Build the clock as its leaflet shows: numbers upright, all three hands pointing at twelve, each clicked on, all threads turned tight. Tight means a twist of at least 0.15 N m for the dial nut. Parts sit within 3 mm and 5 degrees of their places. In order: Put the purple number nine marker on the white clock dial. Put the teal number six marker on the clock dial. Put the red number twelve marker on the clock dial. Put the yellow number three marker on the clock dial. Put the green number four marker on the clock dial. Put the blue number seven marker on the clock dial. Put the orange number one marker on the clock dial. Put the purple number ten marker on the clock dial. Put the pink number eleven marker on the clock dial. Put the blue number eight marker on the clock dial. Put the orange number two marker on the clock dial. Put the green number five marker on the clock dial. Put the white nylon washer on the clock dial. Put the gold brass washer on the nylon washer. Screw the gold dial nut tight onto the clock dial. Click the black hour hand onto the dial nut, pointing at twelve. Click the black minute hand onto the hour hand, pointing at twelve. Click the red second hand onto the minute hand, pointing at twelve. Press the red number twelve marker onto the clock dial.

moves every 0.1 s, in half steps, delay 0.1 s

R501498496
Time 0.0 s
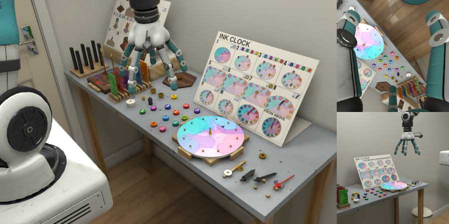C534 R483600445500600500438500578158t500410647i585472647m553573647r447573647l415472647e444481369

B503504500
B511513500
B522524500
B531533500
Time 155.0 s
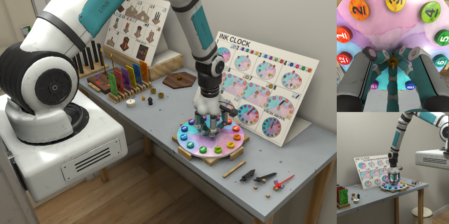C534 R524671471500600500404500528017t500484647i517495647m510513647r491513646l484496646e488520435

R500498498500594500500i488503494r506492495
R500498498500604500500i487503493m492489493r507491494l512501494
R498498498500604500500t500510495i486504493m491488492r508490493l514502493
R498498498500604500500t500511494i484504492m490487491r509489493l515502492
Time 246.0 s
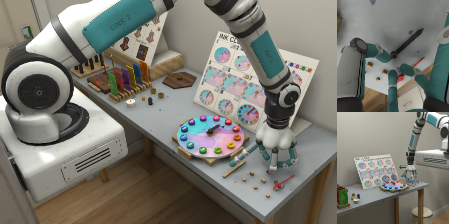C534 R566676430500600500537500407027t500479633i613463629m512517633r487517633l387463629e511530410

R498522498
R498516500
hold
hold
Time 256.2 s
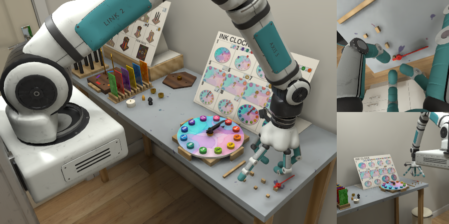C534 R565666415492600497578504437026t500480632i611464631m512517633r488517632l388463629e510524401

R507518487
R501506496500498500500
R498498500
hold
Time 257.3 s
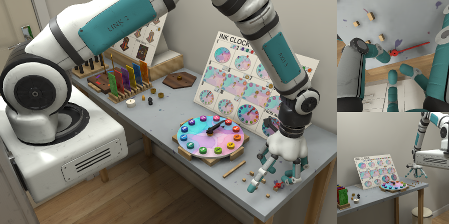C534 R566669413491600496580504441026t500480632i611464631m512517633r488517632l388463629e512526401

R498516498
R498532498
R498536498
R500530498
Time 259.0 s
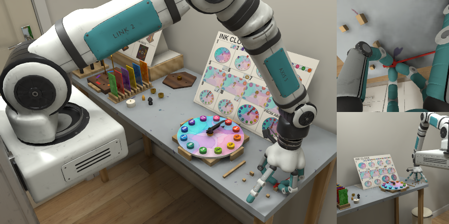C534 R566679413491600496580504441010t500487633i611464631m507510633r492510633l388463629e515533401

Rt500502497i497501502m498497497r502498497l505502504
Ri495502504l506502505
Rt500504499i494502505m498497498r502497499l506502505
Rl506502504
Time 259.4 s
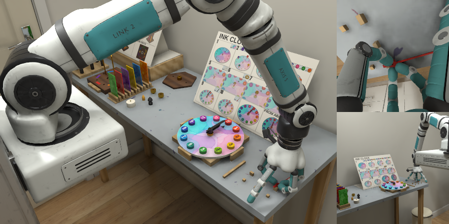C534 R566679413491600496580504441010t500487632i605466636m507510633r493510632l392465633e515533401

Rt500504498i498501501l506502504
Rr502497498l506502504
hold
R498492498
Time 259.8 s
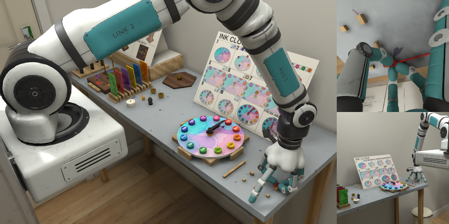C534 R566679413491600496580505441009t500487633i602467638m507510633r493510633l398467637e515533401

R498482498m497496497l503501502
R498468500498500498500
R495458507500498498500i503499498l503501502
R479450525500498498500
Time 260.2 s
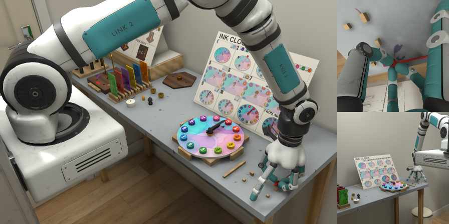C534 R566674413492600496580504441009t500487633i599468641m507510633r492510633l401468639e512528401

R465446544500498498500m498497498l503501502
R449460568503498496500
R437478584r503498498l503501502
R430492591500498498500
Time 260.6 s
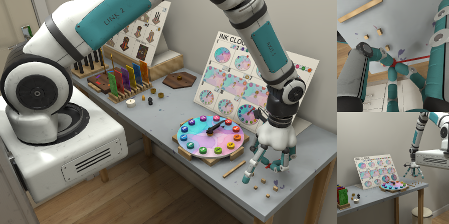C534 R558665424495600497581503442009t500487633i602467639m507510633r492510633l404469641e505519408

R432496591502498498500
R432498589502498498500
R432498589503498496500
R430498589503498496500
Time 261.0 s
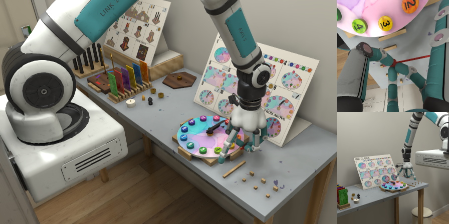C534 R543665444497600497582501443009t500487633i602467639m507510633r492510633l406469642e497516420

R433498587502498498500
R438498582502498498500
R445498573504498499500
R457498557504498499500
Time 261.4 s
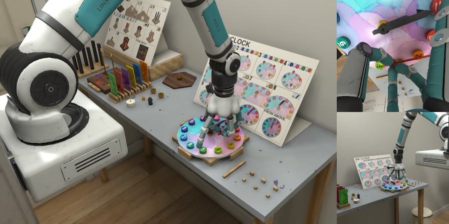C534 R529665463499600498583500444009t500487633i602467639m507510633r492510633l406469642e489515430

R468498541502498498500
R482498521
hold
hold
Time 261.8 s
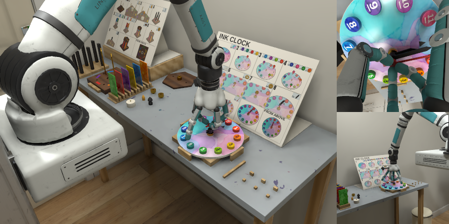C534 R524664471500600499584500445009t500487633i602467639m507510633r492510633l406469642e486515433

hold
hold
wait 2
R501498496
hold
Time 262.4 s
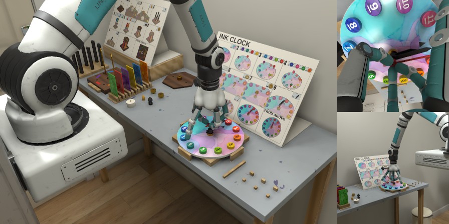C534 R524664471500600500584500445009t500487633i602467639m507510633r492510633l406469642e486515433

hold
hold
R500502498500488500500
R500506498500478500500
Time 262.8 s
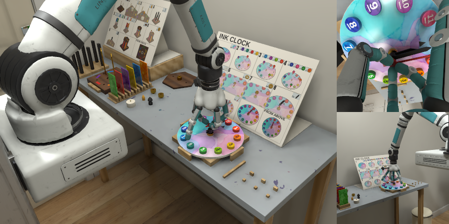C534 R524665471500600500585500448009t500487633i602467639m507510633r492510633l406469642e486515433

R498508498500484500500
R498508498
R501506496
R501506496
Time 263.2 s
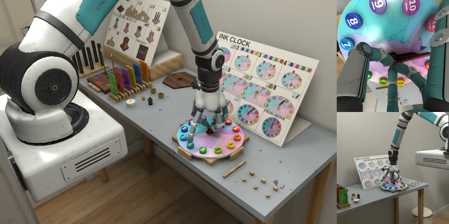C534 R524666471500600500589500454009t500487633i602467639m507510633r492510633l406469642e487517434

hold
hold
R498500498
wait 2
R498504498
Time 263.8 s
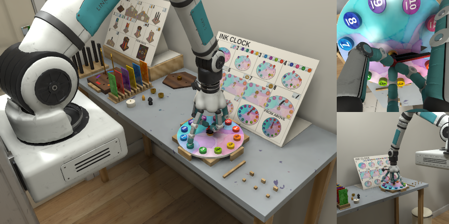C534 R524667471500600500589500454009t500488632i602467639m507510633r493510633l406469642e487517434

R498510498
R498512498
R498516498
hold
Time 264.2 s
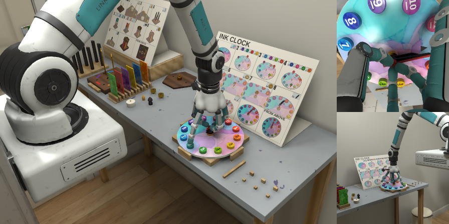C534 R524667471500600500589500454009t500488631i602467639m507510633r492510632l406469642e487518434

hold
hold
R498504498
R498496498t500502499r502497499l501500501
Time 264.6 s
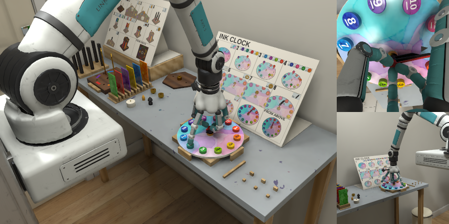C534 R524668471500600500589500454009t500488631i602467639m507510633r492510632l406469642e487518434

R498496498t500501499m499499499r501499499l501500500
R498496498t500500499m500500499r500500499l500500499
Rt500499499m501501499r499501499l499500500
Rl499500500
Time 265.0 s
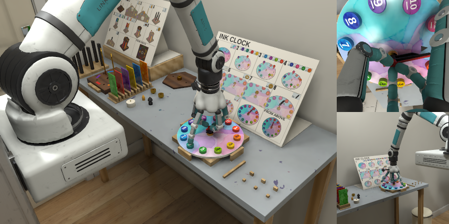C534 R524667471500600499589500454010t500487631i602467639m507511633r492511632l406469642e487517434

Rt500498500m501501499r499502500
Rt500496500m502503499r498503500
Rt500493501i504499497m505506499r496505501l494498496
Ri505498496m505507499r497505501l488496492
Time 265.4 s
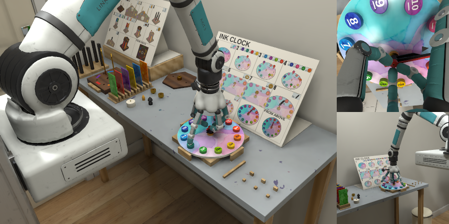C534 R524667471500600499589500454018t500483631i602467638m509514633r490513632l405469642e487517434

Rt500496501l487496491
Ri504498496m501501501l490497492
R501490496i504498496r499501500l492497494
R501484496
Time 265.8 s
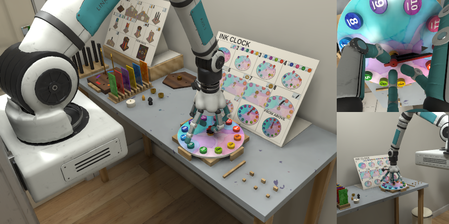C534 R524666471500600499589500454026t500479632i606465635m513518633r488517633l392465633e487517434

R498484498i504499497m500499500l496499497
R498484498t500498501m501501500r499502500l499500499
R500476498t500494501i504499497m503504500r497504500
R500464498t500491500i504499496m505507499r495507500l498499498
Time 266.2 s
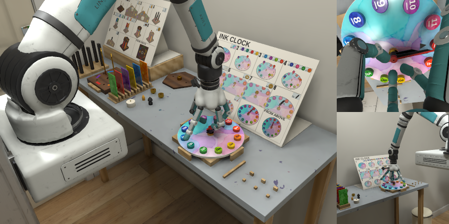C534 R524663471500600500589500454029t500477633i609465633m513518633r487518632l390464631e485514432

R498444498t500490501i504499496m506508501r494508501l497499497
R499426496
R494414491i502499498r497504501
R487412483
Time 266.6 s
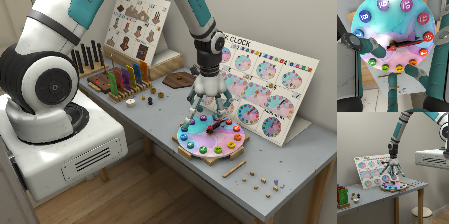C534 R523648470500600500589500454048t500468634i609465632m519526634r481526633l388464630e480504426

R471422470500500500500
R456438455i504499496
R444462443
R439480436
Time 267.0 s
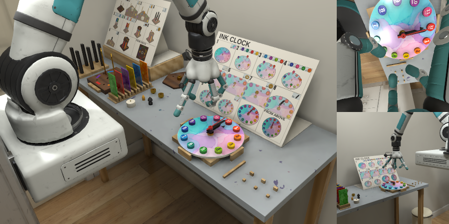C534 R515635462500600500589500454049t500468634i609465632m519526634r481527633l389464631e469493416

R441492438
R446496443
R458500455
R470500466
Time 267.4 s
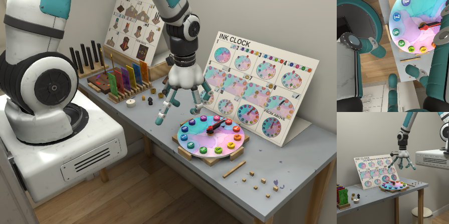C534 R503634450500600500589500454049t500467634i609465632m519526634r481527633l389464631e463487410

R483498481
R493498493
hold
hold
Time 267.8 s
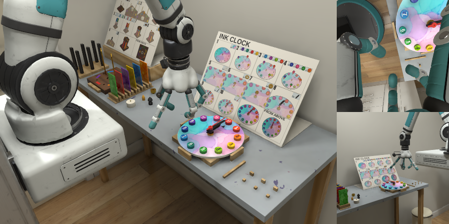C534 R501634448500600500589500454049t500467634i609465632m519526634r481527633l389464631e461486409

R501498496t500499500i502499497m501501500
Rt500493506i499500501m504506506r496506506l502501502
Rt500478513i491503507m515520514r485520514l510503508
Rt500459514i483506511m524533514r476533514l520506513
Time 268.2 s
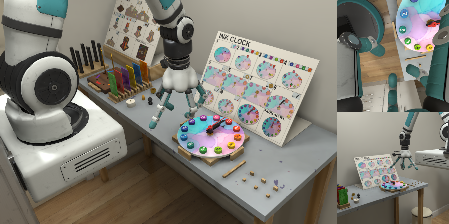C534 R501634448500600500589500454064t500460640i607465635m523532640r477532640l391465633e461486408

Rt500453508i479507512m528539508r472539508l523507514
Rt500467501m520527500r480527501
Rt500480497m512517497r488517497
Rt500492498
